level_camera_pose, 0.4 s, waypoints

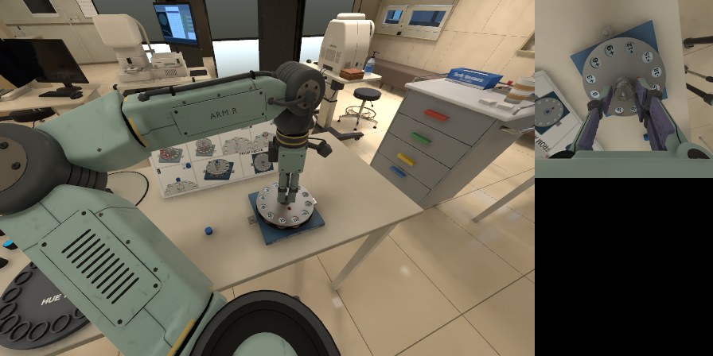R 49 341 316, 0 100 0, -2 0 -100, 37. Base. Camera 434, 0 69 72, 100 0 0
R512585329500600500498500400037 B500500500

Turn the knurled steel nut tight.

R512585329500600500509500400037
